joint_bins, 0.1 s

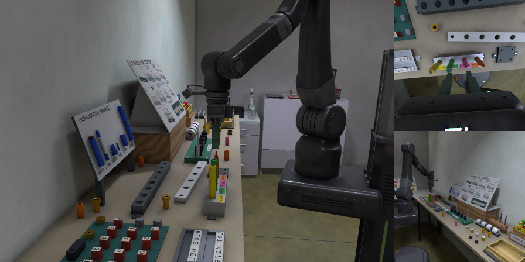R joints -52 19 104 0 56 37, 338 249 181, 0 0 -100, 25 -97 0, 34. Torso joints 443. Base. Camera 54 1136 437, 35 -91 -23, -93 -36 0

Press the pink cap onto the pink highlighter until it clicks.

139 125 134 128 124 117 78 128 128 128 128
